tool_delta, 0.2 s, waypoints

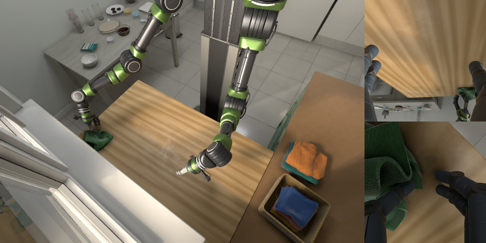R -619 1007 609, 1 100 -3, -12 3 99, 28, tips 0 -23 145, 12 22 146, -12 22 147. L -20 870 301, -24 91 33, -82 0 -57, 126, tips 0 72 146, 12 -71 147, -12 -71 147. Base. Camera 1833, -6 85 53, 100 7 0

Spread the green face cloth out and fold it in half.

R500494503500500500499t500500500i500500500m500500499 L500500500500500500499t500500500i500500500m500501500 B500500500
